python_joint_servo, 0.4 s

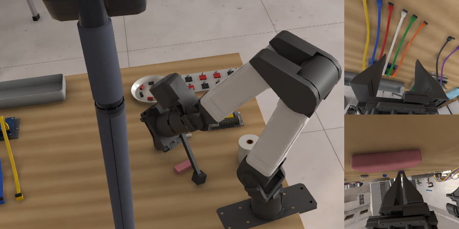R joints 35 -20 160 -9 96 5, 307 -146 13, 68 34 -65, -45 89 -1, 7. L joints 2 24 77 79 92 -1, 396 297 113, 1 4 -100, 4 100 4, 75. Camera -633 54 925, 74 -19 -65, -31 -95 -8
right.servo_j([0.610, -0.347, 2.785, -0.156, 1.682, 0.082])
right.gripper.move(0.007)
left.servo_j([0.029, 0.418, 1.348, 1.372, 1.606, -0.009])
left.gripper.move(0.075)

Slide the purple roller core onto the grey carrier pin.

right.servo_j([0.599, -0.190, 2.405, 0.390, 1.785, -0.092])
right.gripper.move(0.000)
